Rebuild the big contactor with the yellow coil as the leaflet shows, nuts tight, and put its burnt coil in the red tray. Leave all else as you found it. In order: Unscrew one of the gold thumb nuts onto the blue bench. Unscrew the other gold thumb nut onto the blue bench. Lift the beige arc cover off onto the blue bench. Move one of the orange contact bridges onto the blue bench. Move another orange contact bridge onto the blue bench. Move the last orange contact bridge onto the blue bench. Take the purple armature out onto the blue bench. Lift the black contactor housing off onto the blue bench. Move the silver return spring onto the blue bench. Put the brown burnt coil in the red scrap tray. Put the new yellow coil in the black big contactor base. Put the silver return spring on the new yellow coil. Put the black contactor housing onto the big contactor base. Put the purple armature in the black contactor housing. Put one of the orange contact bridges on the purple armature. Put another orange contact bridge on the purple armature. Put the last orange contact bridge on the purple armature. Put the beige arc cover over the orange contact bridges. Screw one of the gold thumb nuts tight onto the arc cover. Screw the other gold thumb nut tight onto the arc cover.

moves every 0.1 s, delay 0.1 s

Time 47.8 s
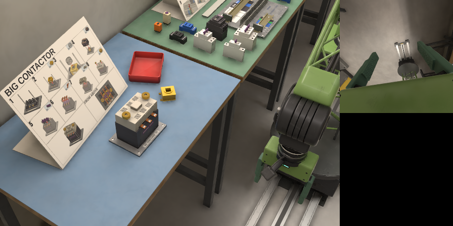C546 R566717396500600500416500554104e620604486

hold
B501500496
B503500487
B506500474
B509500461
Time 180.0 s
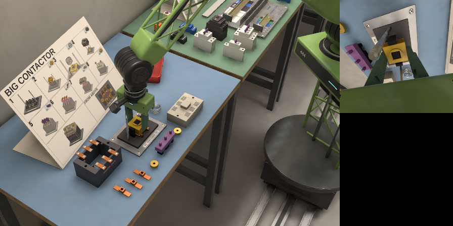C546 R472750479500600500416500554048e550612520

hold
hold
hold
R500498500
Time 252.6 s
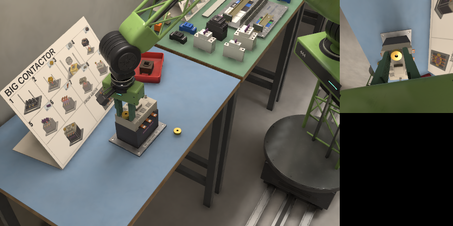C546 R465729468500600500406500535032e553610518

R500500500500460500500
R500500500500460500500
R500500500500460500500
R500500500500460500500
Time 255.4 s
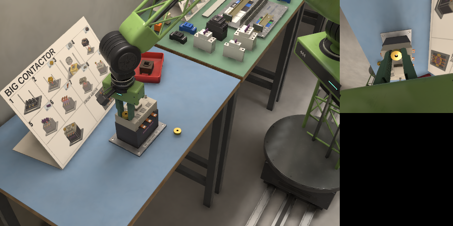C546 R465730468500600500413500549025e553610518

R499500500500541500500
R499500500500540500500
R499500500500540500500
R499500500500540500500
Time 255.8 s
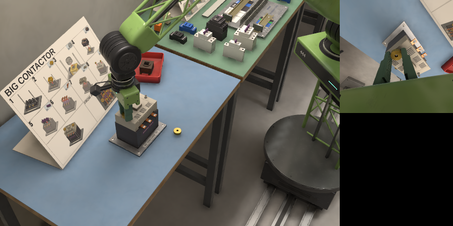C546 R465730468500600500456500590025e553610518

R499500500500540500500
R499500500500541500500
R499500500500541500500
R499500500500540500500
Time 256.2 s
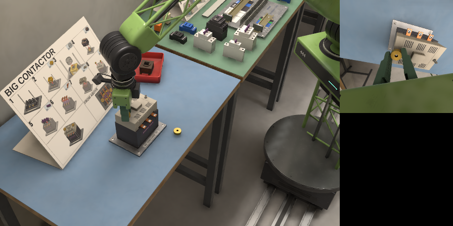C546 R465730468500600500515500599025e553610518

R499500500500540499500
R499500500500540499500
R499500500500540500500
R499500500500541500500
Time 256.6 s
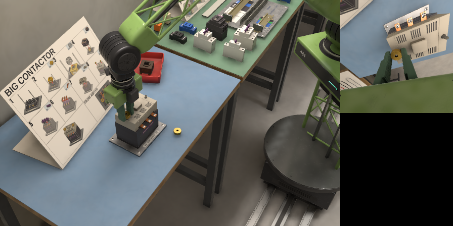C546 R465730468500600500568500573025e553610518

R499500500500541500500
R499500500500540500500
R499500500500540500500
R499500500500540500500
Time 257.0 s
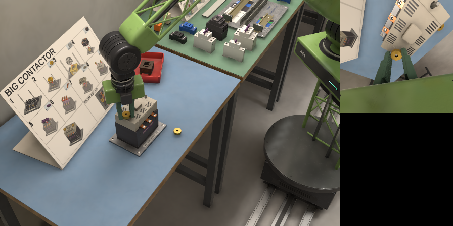C546 R465730468500600500598500521025e553610518

R499500500500540500500
R500500500500538500510
R500500500500514500507
R500500500500482500500
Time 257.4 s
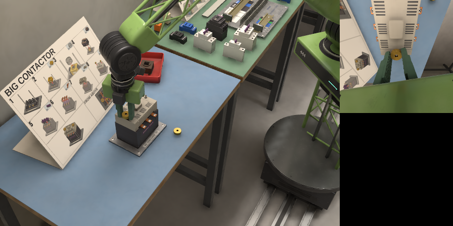C546 R465730468500600500593500464028e553610518

R500500500500464500500
R500500500500459500500
R500500500500459500500
R500500500500460500500
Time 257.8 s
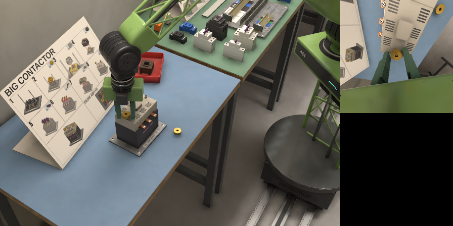C546 R465730468500600500600500504032e553610518

R500500500500460500500
R500500500500460500500
R500500500500460500500
R500500500500460500500
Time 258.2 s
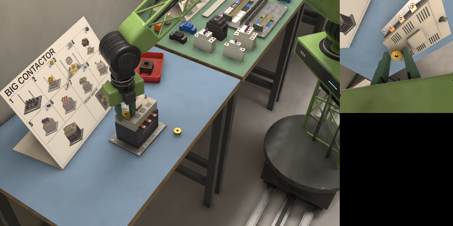C546 R465730468500600500580500560032e553610518

R500500501500459500500
R500500501500459500500
R500500500500460500500
R500500499500460500500
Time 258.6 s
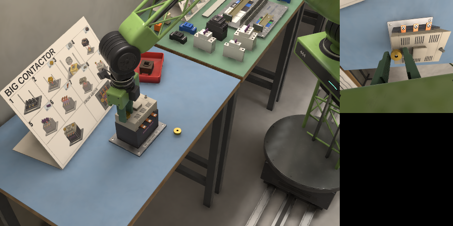C546 R465730468500600500532500595032e553610518

R500500500500460500500
R500500500500460500500
R500500500500460501500
R500500500500460501500
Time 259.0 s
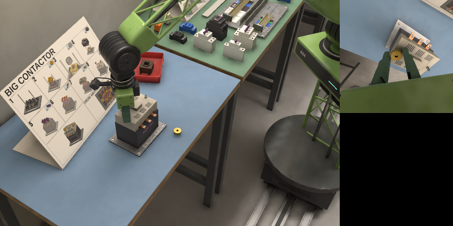C546 R465730468500600500480500598032e553610518

R500499500500460500500
R499500500500460500500
R500501500500459500500
R500500500500459500500
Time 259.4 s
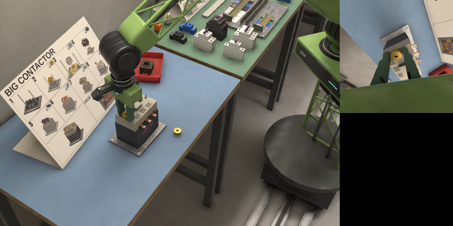C546 R465730468500600500423500564032e553610518

R500500500500460500500
R500500500500460500500
R500500500500460500500
R500500500500460500500
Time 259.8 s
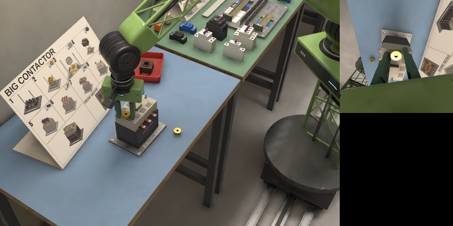C546 R465730468500600500400500509032e553610518

R500500500500460500500
R500499500500460500500
R500500500500460500500
R500501500500459500500
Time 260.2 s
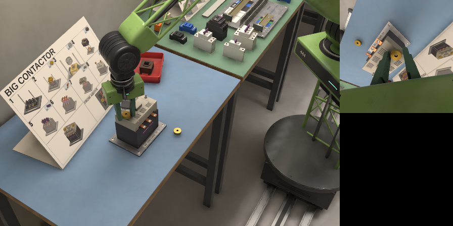C546 R465729468500600500413500451032e553610518

R500500500500459501500
R500500500500460501500
R500499500500460500500
R500500500500460500500
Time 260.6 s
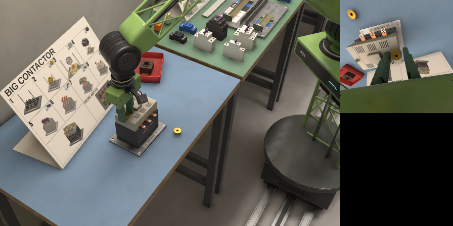C546 R465730468500600500456500410032e553610518

R500500500500460500500
R500500500500472500500
R500501500500488500500
hold
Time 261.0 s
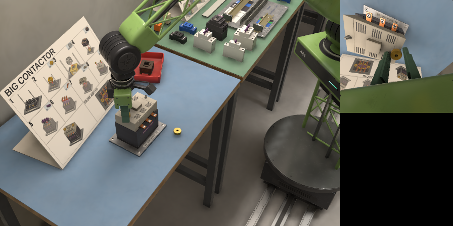C546 R465730468500600500508500400032e553610518

hold
R500500500500517500484
R500500500500534500500
R500500500500540500500
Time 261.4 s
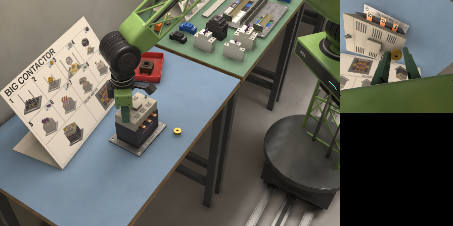C546 R465730468500600500501500400031e553610518

R499500500500540500500
R499500500500540500500
R500500500500541500500
R500500500500541500500
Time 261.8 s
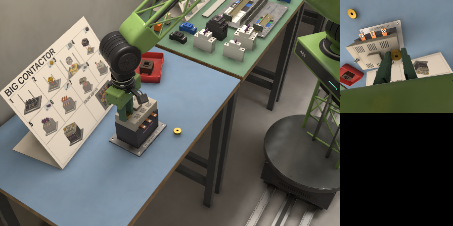C546 R465730468500600500445500417024e553610517

R500500500500540500500
R499500500500540500500
R499500500500540500500
R500500500500540500500
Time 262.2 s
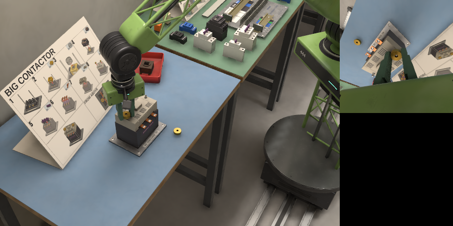C546 R465730468500600500410500456024e553610517

R500500500500541500500
R500500500500541500500
R499500500500540500500
R499500500500540500500
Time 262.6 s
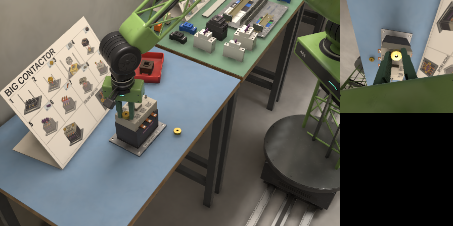C546 R465730468500600500401500515024e553610517

R500500500499540500500
R500500500499540500500
R500500500500541500500
R500500500500541500500
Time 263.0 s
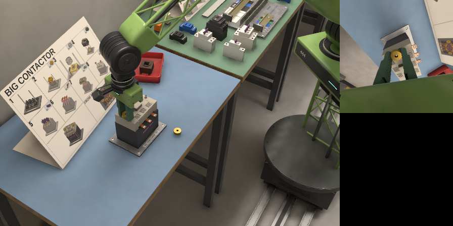C546 R465730468500600500432500573024e553610518

R500500500500540500500
R500500500500540500500
R500500500500540500500
R500500500500540500500
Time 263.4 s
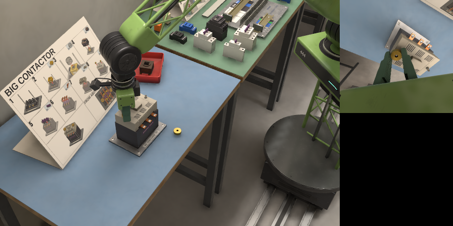C546 R465730468500600500486500599024e553610517

R500500500500540500500
R500500500500541500500
R500500500499541500500
R500500500499540500500
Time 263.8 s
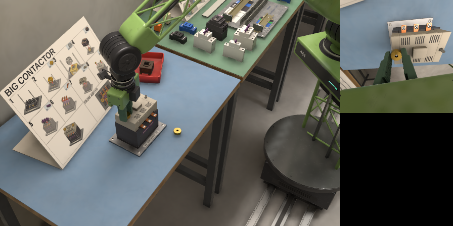C546 R465730468500600500545500589024e553610517

R500500500500540500500
R500500500500540500500
R500500500500540500500
R500500500500541500500
